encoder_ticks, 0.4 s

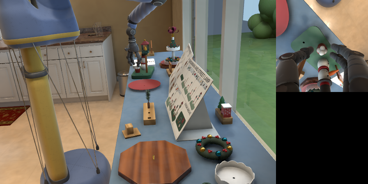R joints 79 20 -109 106 -67 -20 73, 629 22 107, 8 5 -100, -18 98 4, 52, tips 0 -38 176, 15 37 178, -15 37 178. Torso joints 918. Base. Camera -253 -1685 570, 43 83 -35, 87 -48 -8
2948,2279,805,3256,1285,1816,2881,52,0,-38,176,15,37,178,-15,37,178,918,0,0,2048

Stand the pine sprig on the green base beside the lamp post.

2949,2286,805,3267,1282,1815,2885,54,0,-38,177,15,37,178,-15,38,178,919,0,0,2048
